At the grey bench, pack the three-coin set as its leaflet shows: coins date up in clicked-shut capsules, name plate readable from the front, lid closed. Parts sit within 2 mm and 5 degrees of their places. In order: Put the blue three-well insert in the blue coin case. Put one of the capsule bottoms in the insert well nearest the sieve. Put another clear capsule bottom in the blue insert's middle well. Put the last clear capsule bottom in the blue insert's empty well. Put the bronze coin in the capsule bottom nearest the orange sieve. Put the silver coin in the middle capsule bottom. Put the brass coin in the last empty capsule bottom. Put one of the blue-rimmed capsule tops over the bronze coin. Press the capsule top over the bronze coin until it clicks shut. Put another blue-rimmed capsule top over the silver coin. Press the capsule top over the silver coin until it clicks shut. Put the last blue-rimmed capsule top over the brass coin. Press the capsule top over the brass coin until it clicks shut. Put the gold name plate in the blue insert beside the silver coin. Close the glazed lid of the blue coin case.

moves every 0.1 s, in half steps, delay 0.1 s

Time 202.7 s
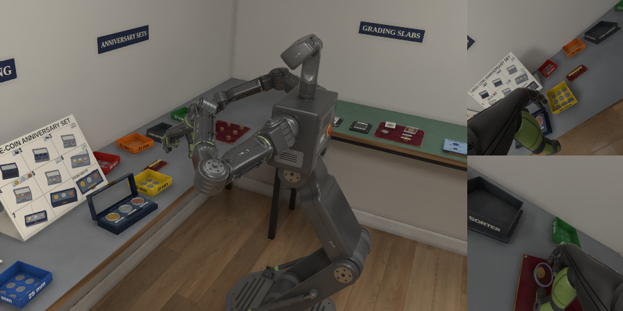C527 R475735780499600501432499574033t515514609i515580611m506543574r490540566l479539559e564659772 L461687622500600500590500457077t515499625i524407625m506407626r490460566l478461560e493664540

hold
hold
Rt501505497i502490497
hold
Rt501505498
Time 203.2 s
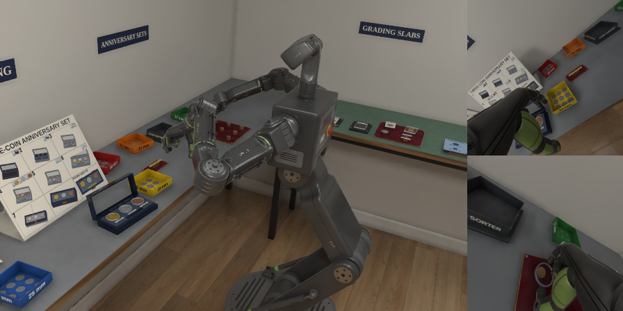C527 R475735780499600501432498574028t516516608i516575609m506543574r490540566l479539559e564659772 L461687622500600500590500457077t515499625i524407625m506407625r490460566l478461560e493664540

Rt500501500i500498499
Rt500503500i501495498m500500498r500500498l500500499
Rt500504500i501494498m500500497r500500497l500500497
Rt500504499m500500497l501500497
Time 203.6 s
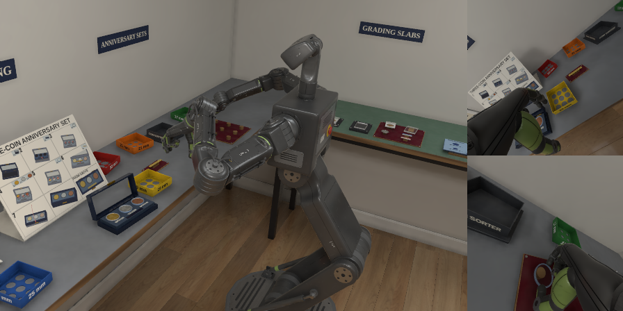C527 R474735780499600501432498574026t516517607i517573608m506543574r490540565l479539559e564659772 L461687622500600500590500457077t515499625i524407625m506407625r490460566l478461560e493664540

Rm500500497r500500497
Rm500500497r500500497l501501498
Rt499502499i500496499m500500497l500500498
Ri500497499m500500497r500500497l500500498
R502496501r500501498l500501499
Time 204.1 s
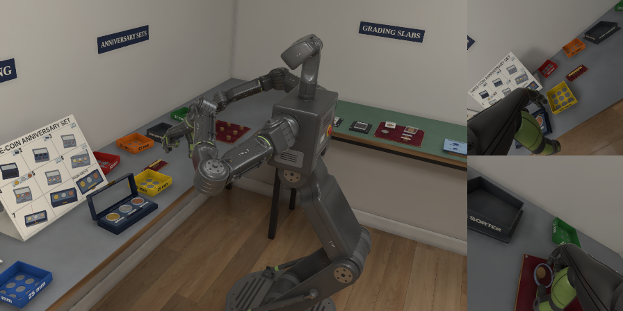C527 R474735780499600501432498574026t516517607i517573608m506543569r490540561l479540555e564659772 L461687622500600500590500457077t515499625i524407625m506407625r490460566l478461560e493664540

R502488501t500501499m500501499
R502470501
R501448498
R502432486500506500500
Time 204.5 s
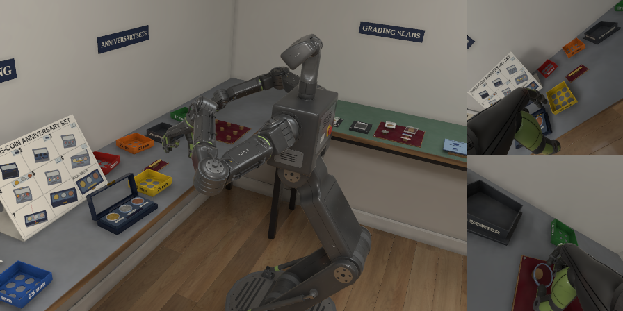C527 R474731780499600501432498573026t516518607i516574608m506544567r491541560l479541554e564658772 L461687622500600500590500457077t515499625i524407625m506407625r490460566l478461560e493664540

R501424465498518499500
R500426449498528499500e477460489
R498440444500534500500
R499448442500536500500t500502499i501496499
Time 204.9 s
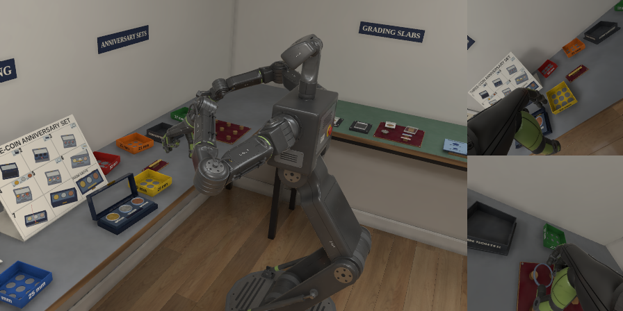C527 R474716773499600501444499583026t516518607i516574608m506544567r491541560l479541554e563651772 L461687622500600500590500457077t515499625i524407625m506407626r490460566l478461560e493664540

R498448439498536499500i501495499m500500499r499501499
R500452445498528499500t500503499m500500498l500500499
R501462456500516500500r499501498l500500498
R502476472t499504499i500494498m500500497r500501498
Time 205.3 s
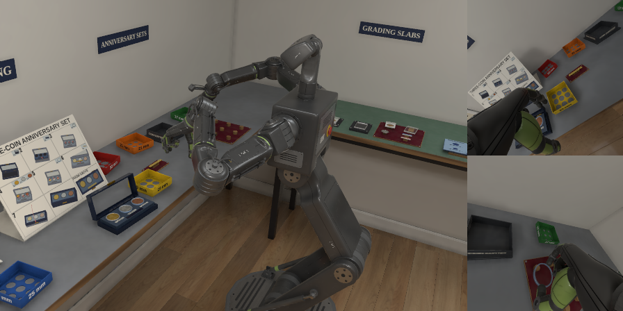C527 R474706761499600501464499593026t517518607i517574608m506544566r490541559l479541554e555645767 L461687622500600500590500457077t515499625i524407625m506407625r490460566l478461560e493665540

R503490488501502498500r500501498l500501498
Ri501494498m500501498r500501498
R502498501498500499500
hold
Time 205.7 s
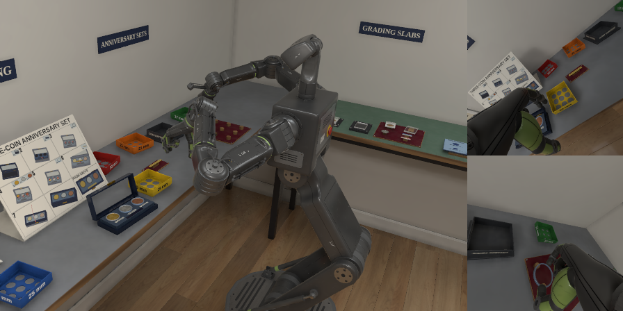C527 R474704758500600501466499594026t516518607i516574608m506545563r490542557l478542551e553644766 L461687622500600500590500457077t515499625i524407625m506407625r490460566l478461560e493665540

hold
B501502503
B502509511
B503518524
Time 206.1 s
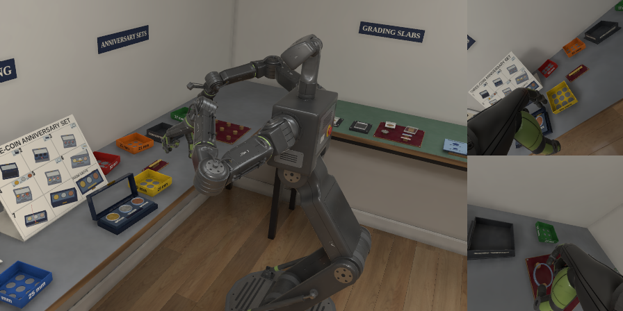C527 R473704758500600500465500594027t516518607i517574608m506545563r490543556l478542551e552644766 L461687621500600500590500457077t515499625i524407625m506407625r490460566l478461560e493665539

B505528537
B507537548
B508545558
B508550566
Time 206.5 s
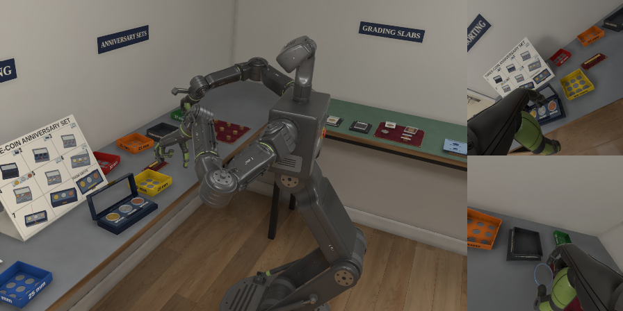C527 R453704734500600500454500589027t516518607i517574608m506545563r490543556l478542551e534644753 L457687597500600499595500468077t515499625i524407625m506407625r490460566l478461560e498664522

B508555572
B508557576
B508559578
B508558577
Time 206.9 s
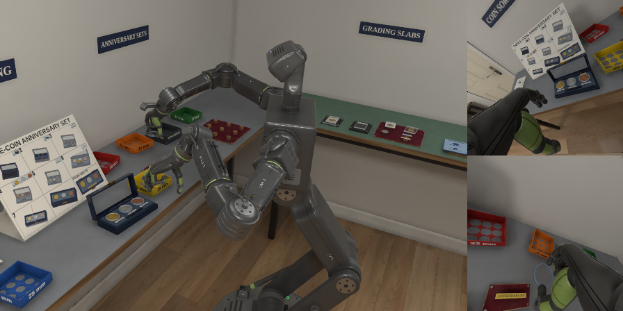C527 R424704684500600500436500577027t516518607i517574608m506545563r490543556l478542551e500644722 L458687551500600500599500490077t515499625i524407625m506407626r490460566l478461560e513664489

B508556573
B508553570
B508547563
R502498505499500502500 B507540553
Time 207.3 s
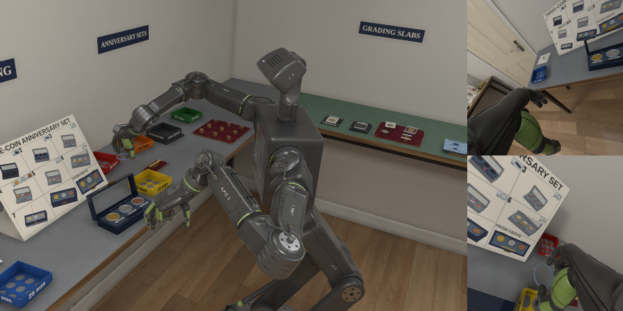C527 R406704629500600501421500561027t516518607i517574608m506545563r490543556l478542551e472644682 L468687507500600500599500511077t515499625i524407625m506407626r490460566l478461560e536664457

B505532542
R502500510 B504524531
B503514519
hold
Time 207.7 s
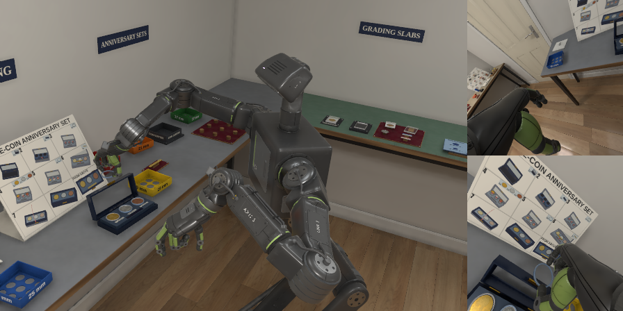C527 R402704599499600501414499552027t516518607i517574608m506545563r490543556l478542551e460644656 L478687484500600500597500523077t515499625i524407625m506407625r490460566l478461560e553665441

hold
hold
hold
hold
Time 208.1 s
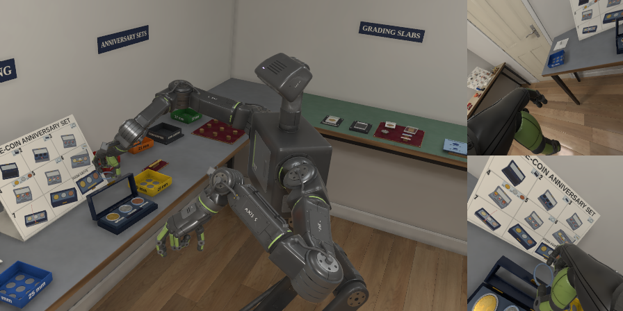C527 R402704599499600500414499551027t516518607i517574608m506545563r490543556l478542551e459644654 L478687485500600499597500523077t515499625i524407625m506407626r490460566l478461560e554665440

hold
hold
hold
hold
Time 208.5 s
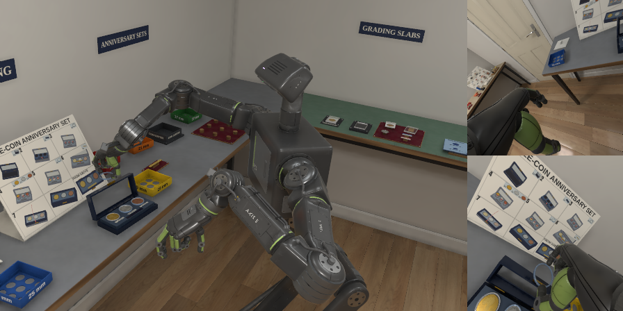C527 R402704598499600500414499551027t516518607i517574608m506545563r490543556l478542551e459644653 L478687484500600500597500523077t515499625i524407625m506407625r490460566l478461560e555665440

R519498483500504500500
R537500460500508500500
R551510440500518500500
R556522434498530499500
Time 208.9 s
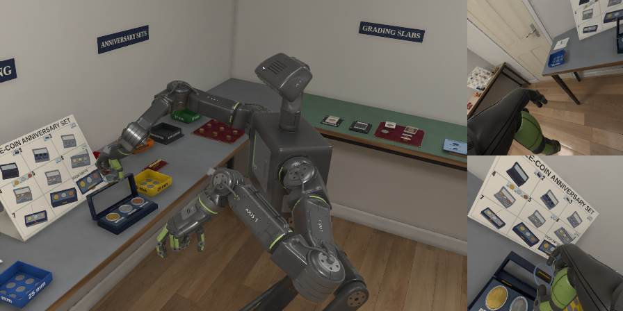C527 R407705592499600500416499555027t516518607i517574608m506545563r490543556l478542551e458644650 L478687484500600500597500523077t515499625i524407625m506407625r490460566l478461560e555665440

R554540439498534499500t501504498
R544556450500534500500
R532570462500532500500
R523576471498526499500
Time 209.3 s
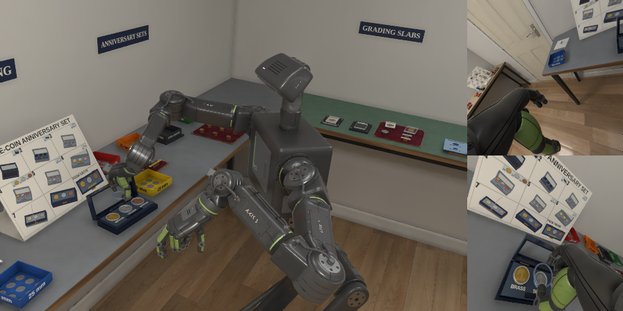C527 R417714580499600500432499574026t517518607i517574608m506545563r490543556l478542551e454648636 L478687484500600500597500523077t515499625i524407625m506407626r490460566l478461560e554665440

R504564491498516499500
R487544509500506500500
R482524514
R489512510
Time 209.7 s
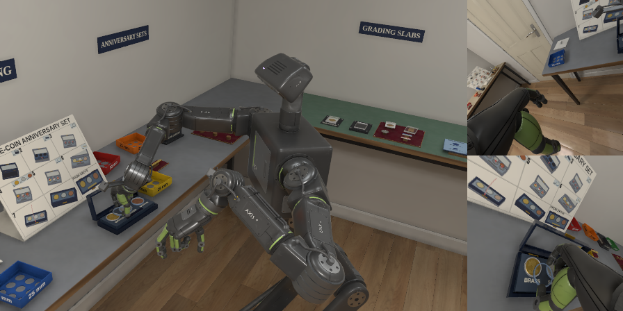C527 R417727578500600500440500580026t517518607i517574608m506545563r490543556l478542551e453657628 L478687484500600500597500523077t515499625i524407625m506407626r490460566l478461560e554665440

R496506505
hold
L502498501
hold
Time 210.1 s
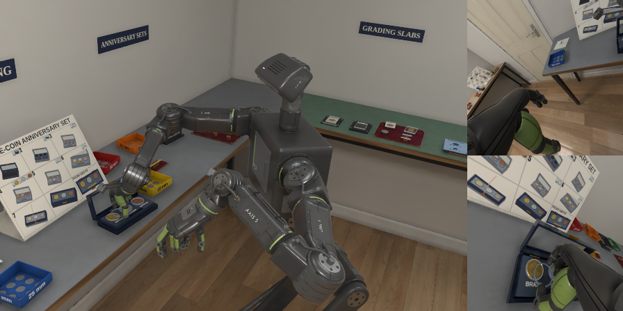C527 R416728578500600500440500580026t517518607i517574608m506545563r490543556l478542551e453658628 L478687484500600500597500523077t515499625i524407625m506407626r490460566l478461560e554665440

hold
R487506500
R475512497500498500500
R479514497
R489510499
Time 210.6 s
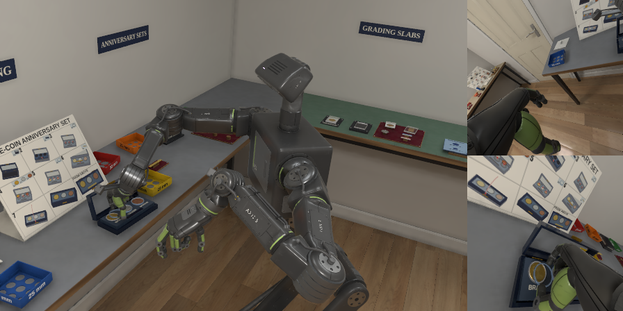C527 R413730578500600500440500580026t517518607i517574608m506545563r490543556l478542551e453659627 L478687484500600500597500523077t515499625i524407625m506407626r490460566l478461560e555665440

R497506501
R501504503
hold
R501502503
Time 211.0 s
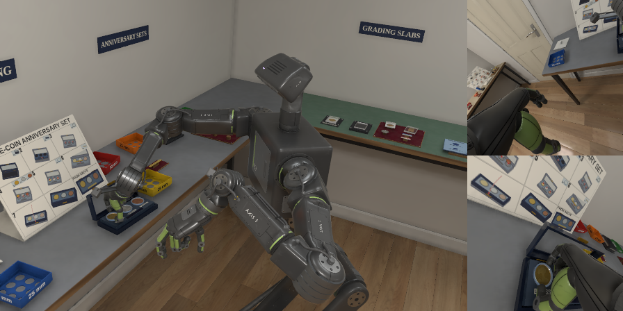C527 R411732577500600500439500579026t517518607i517574608m506545563r490543556l478542551e453660626 L478687484500600500597500523077t515499625i524407625m506407626r490460566l478461560e555665440

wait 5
Rt499502499i500497499
Rt500500501i500499500
Rt499498500i500502500
Rt500496501i500503500
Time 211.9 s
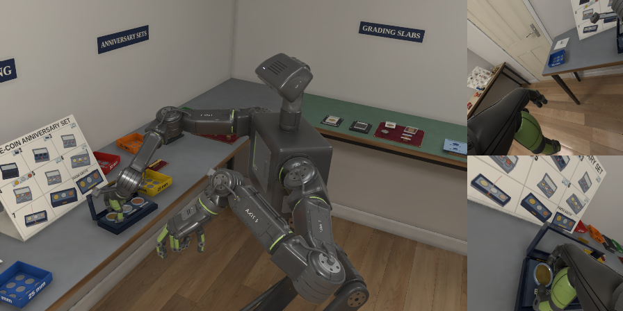C527 R411732577500600500439500579027t517518607i516574608m506545563r490543556l478542551e453660626 L478687484500600500597500523077t515499625i524407625m506407625r490460566l478461560e554665440

hold
Rt500498501
Rt500501500i500502500m500500501r500500501
Rt500501500
R502494501
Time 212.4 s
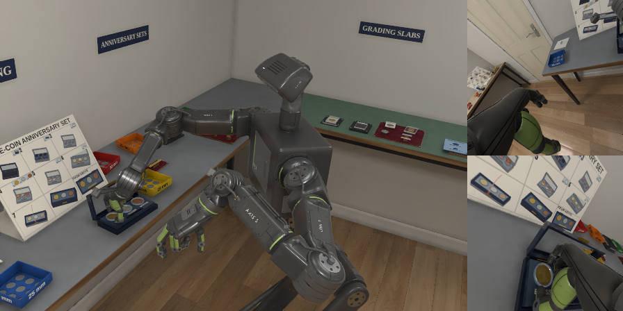C527 R411732577500600500439500579031t516516608i516578608m506545564r490542557l478542551e453660626 L478687484500600500597500523077t515499625i524407625m506407625r490460566l478461560e555665440

R501486503
R501482503t501509499i501490500m500498510r500498509l501497508
Rt500501500i500498499
Rt500503499i500497499
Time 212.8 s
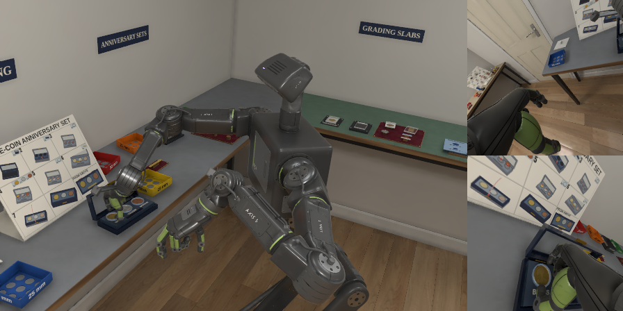C527 R411730577500600500439500579024t517520607i517574608m506544569r490541561l479540555e453659626 L478687484500600500597500523077t515499625i524407625m506407625r490460566l478461560e555665440

Rt500502499i500496499
Ri500495500l500500501
hold
Rt500503500i500498501
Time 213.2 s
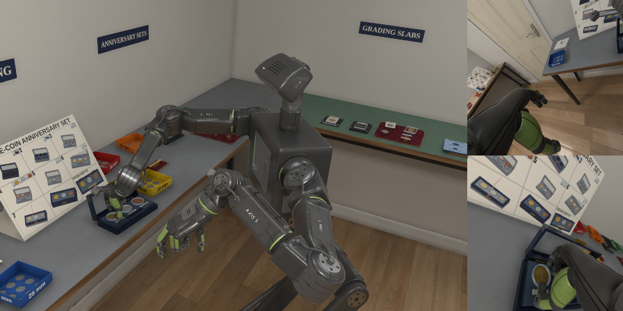C527 R411730577500600500439500579019t517523606i517570607m506543574r490540566l479539560e453659626 L478687484500600500597500523077t515499625i524407625m506407626r490460566l478461560e555665440

Rt500501500i500498500
Rt500502500i500499500
Ri500498499
Rt501500500i500501500
Rt500501500
Ri500501500
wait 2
R502502501
R502508501
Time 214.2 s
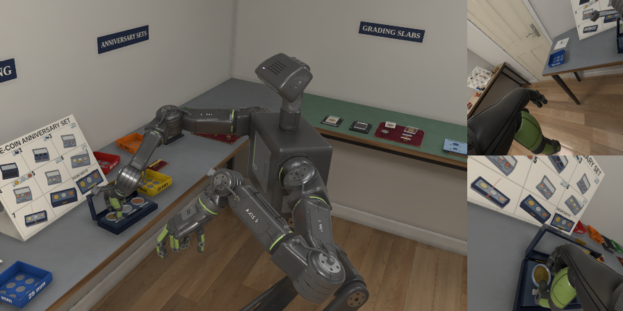C527 R411730577500600500439500579015t517526606i517569607m506543574r490540566l479539560e453659626 L478687484500600500597500523077t515499625i524407625m506407625r490460566l478461560e555665440

R502516501
R501522503
R501528503i500500501
R503536504t501499501
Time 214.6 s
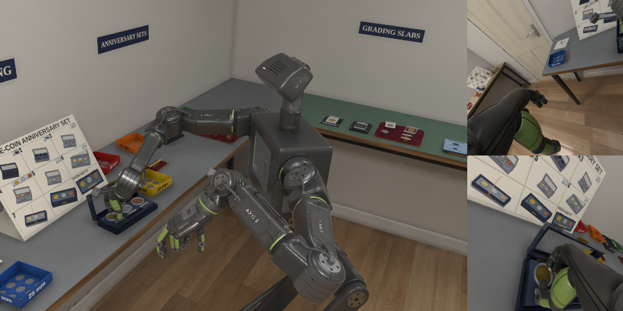C527 R411732577499600500439500579015t516526606i517569606m506543574r490540566l479539560e453660625 L478687484500600500597500523077t515499625i524407625m506407626r490460566l478461560e555664440

R501544503t501501501i500499501
R501550503t501505500i500495500m500500498r500500498l500501498
R500550504t502509500i501491499m500500497r500500497l501500497
Rt503514498i502485497m500500497
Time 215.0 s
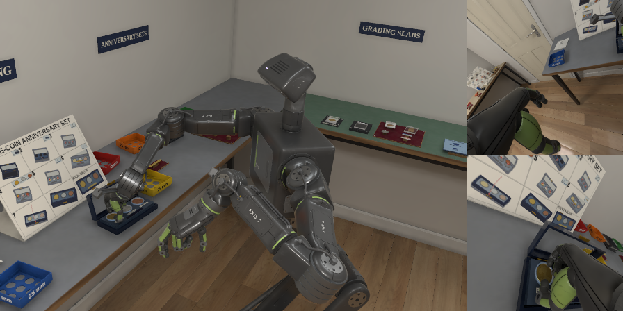C527 R411733577498600499440499580015t516527603i517570605m506543574r490541566l479539559e453661625 L479686484500600500597500523077t515499625i524407625m506407625r490460566l478461560e554665440

R501548507t504517497i503483496m500500497r500500497l501501497
Rt504516498i502487498m500500497r500500497l501500497
R499542511t504510501i500495501m500500497
R498530513t503505503i499500503m500500497r500500497l500500498
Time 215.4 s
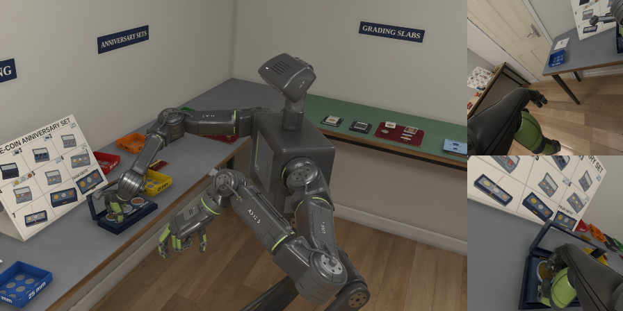C527 R412733576498600499439499579006t514531601i519559601m506543569r490541562l479540555e453662624 L479687484500600500597500523077t515499625i524407625m506407626r490460566l478461560e554665440

R500512509t502496505i499505505m500500497l500500498
R501492507t501493505i498507505m500500497r500501497l500500498
R504474506t500491504i498509505m500500497l500501498
R512464499t500493503m500501498l500501499
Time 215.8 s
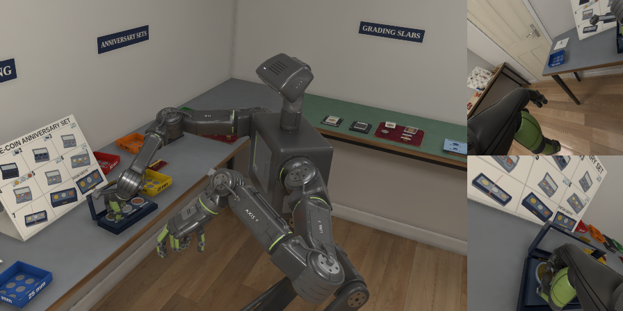C527 R411733577499600500439499579001t517535603i519559604m506543566r490540559l479539553e453660625 L478687484500600500597500523077t515499625i524407625m506407625r490460566l478461560e554665440

R521462493t500497502i499503502m500500509r500499507l500499506
R526466488m500500510
R523470489i500500501
R515476492r500500503l500501503
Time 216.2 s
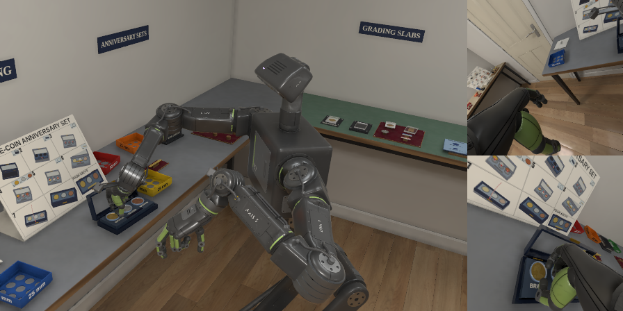C527 R414726576500600500439500579010t517529606i517565608m506543571r490540563l479539557e452657626 L478687484500600500597500523077t515499625i524407625m506407626r490460566l478461560e555664440

R511482496l500500501
Rl500500501
hold
hold
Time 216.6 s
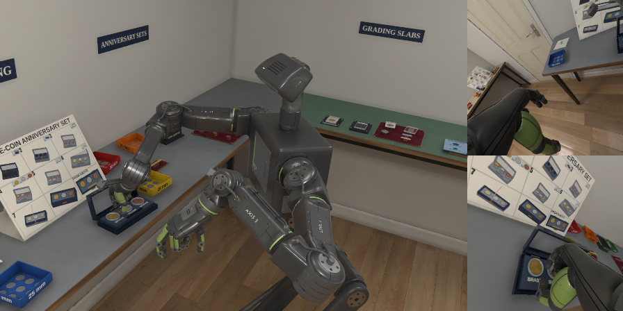C527 R417722574500600500439500579010t517529607i518565608m506543574r490540566l479539559e453655625 L478687484500600500597500523077t515499625i524407625m506407625r490460566l478461560e554665440

R519498525
R536498550500498500500
R548496574500496500500e507478572
R558496588500494500500e514466582
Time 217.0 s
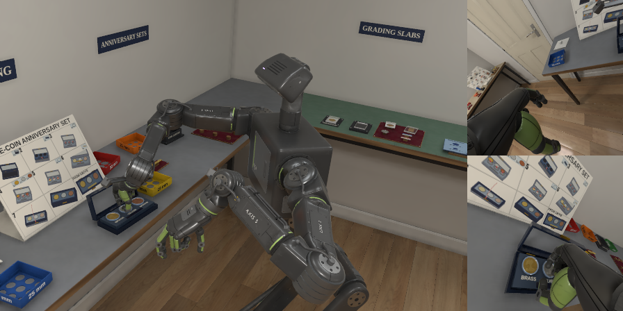C527 R420722579500600500439500579010t517529607i518565608m506543574r490540566l478539559e453654631 L478687483500600500597500523077t515499625i524407625m506407625r490460566l478461560e555665440

R564498593498492499500e521474590
R564498593500490500500
R556498596501488498500
R547498600501486498500
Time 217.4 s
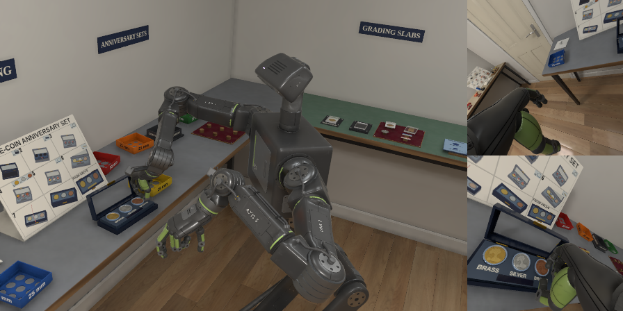C527 R431722596499600499435500576010t517529607i518565608m506543574r490540566l478539559e457649651 L478687484500600500597500523077t515499625i524407625m506407625r490460566l478461560e555664440

R531498606500486500500
R516500610500484500500
R503498613501484498500
R497498612501484498500
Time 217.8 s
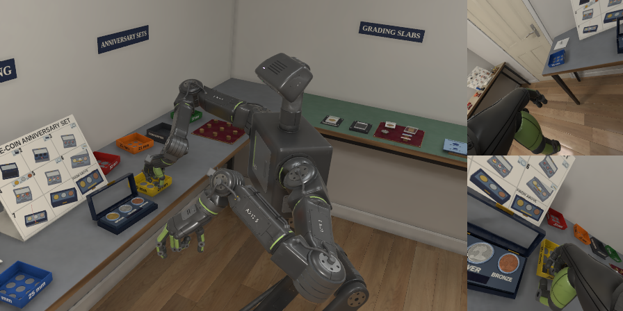C527 R439722620500600499426500568010t517529607i518565608m506543574r490540566l478539559e470649675 L478687484500600500597500523077t515499625i524407625m506407626r490460566l478461560e555664440

R493498612500484500500
R493498612502484501500
R494498613502484501500
R494498613502484501500
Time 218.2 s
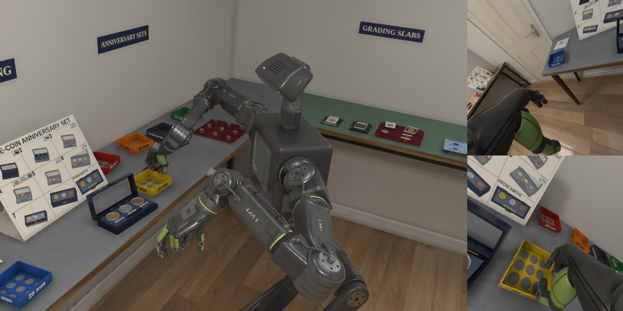C527 R438722644500600499419501558010t517529607i518565608m506543574r490540566l478539559e494653695 L478687484500600500597500523077t515499625i524407625m506407625r490460566l478461560e555665440

R495498611500484500500
R495498611500486500500
R495498611500490500500
R496500609502490501500e568524506
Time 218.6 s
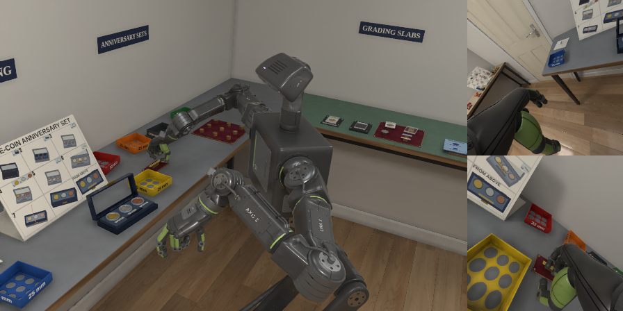C527 R436721668500600499413501549010t517529607i518565608m506543574r490540566l478539559e517660703 L478687484500600500597500523077t515499625i524407625m506407625r490460566l478461560e554665440

R494504604502492501500e552522503
R495510593
R498522559500498500500
R500532522
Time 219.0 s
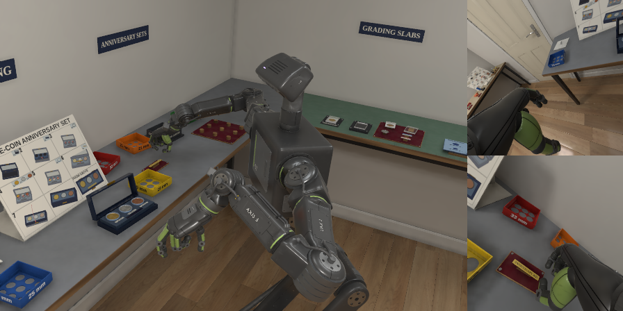C527 R434723690500600500410500544010t517529607i518565608m506543574r490540566l478539559e529664704 L478687484500600500597500523077t515499625i524407625m506407625r490460566l478461560e555665440

R499528502
R499516497
hold
R501500498
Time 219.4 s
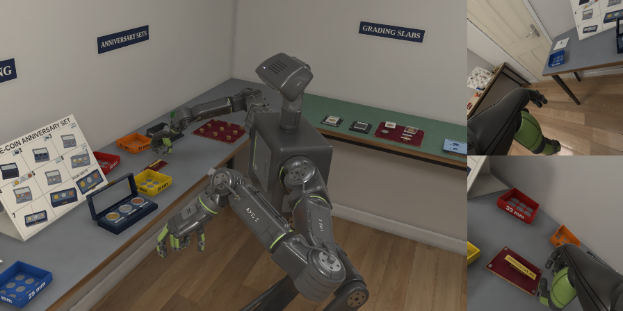C527 R434729693500600499410501543010t517529607i518565608m506543574r490540566l478539559e528663704 L478687484500600500597500523077t515499625i524407625m506407625r490460566l478461560e554665440

hold
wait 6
R499498497
hold
R501498498
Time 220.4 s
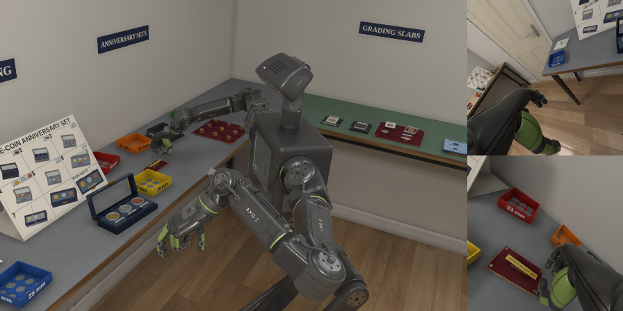C527 R434729693500600499410500544010t517529607i518565608m506543574r490540566l478539559e528663704 L478687484500600500597500523077t515499625i524407625m506407626r490460566l478461560e554665440

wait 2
R490502471500504500500
R479506443502508501500
R476512444502506501500
R482520463
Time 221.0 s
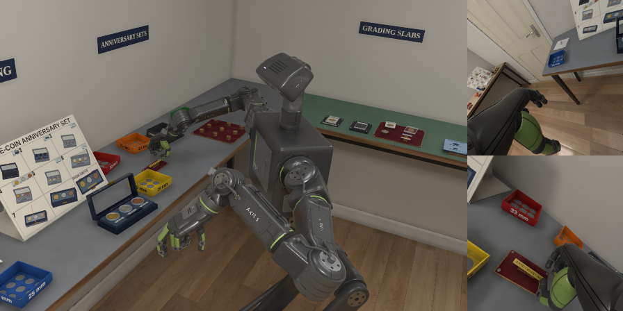C527 R432730687500600500411500546010t517529607i518565608m506543574r490540566l478539559e523662704 L478687484500600500597500523077t515499625i524407625m506407626r490460566l478461560e554665440

R493528483
R498532495
R503526499
R503516499
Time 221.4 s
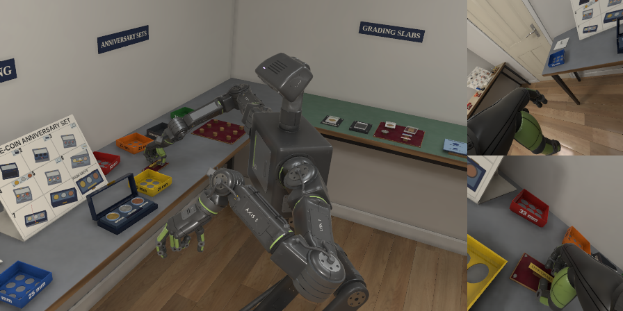C527 R430736682500600500412500547010t517529607i518565608m506543574r490540566l478539559e516660703 L478687484500600500597500523077t515499625i524407625m506407625r490460566l478461560e554665440

R500510500
R500506500
hold
hold
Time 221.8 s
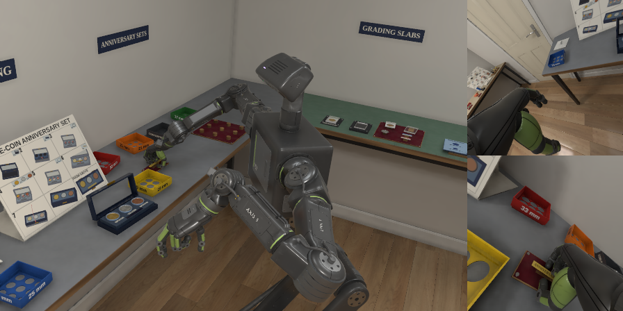C527 R430738682500600500412500547010t517529606i518565607m506543574r490540566l478539559e515660703 L478687484500600500597500523077t515499625i524407625m506407625r490460566l478461560e554665440

R500506500
hold
R503508499
Rm500500501
hold
Ri500501502
R502504501t501499501i499501502
R502490501
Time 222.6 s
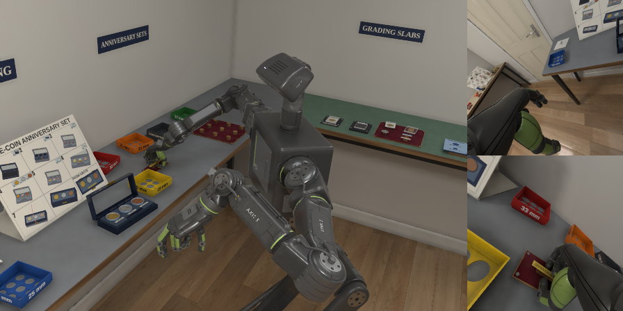C527 R430738682499600500412499547010t517529606i518565607m506543574r490540566l478539559e515660703 L478687484500600500597500523077t515499625i524407625m506407625r490460566l478461560e554665440

R503476499
R500476500
R501484498i500499499
hold
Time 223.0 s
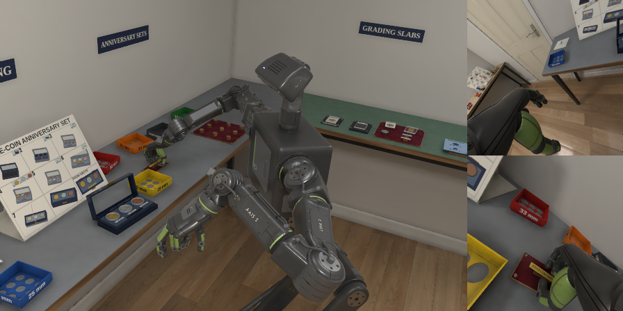C527 R430735682500600500412500547011t518528607i517566609m506543575r490540566l478539559e516660703 L478687484500600500597500523077t515499625i524407625m506407625r490460566l478461560e554665440

hold
R500498500t500505499i501494499
hold
Ri501495500
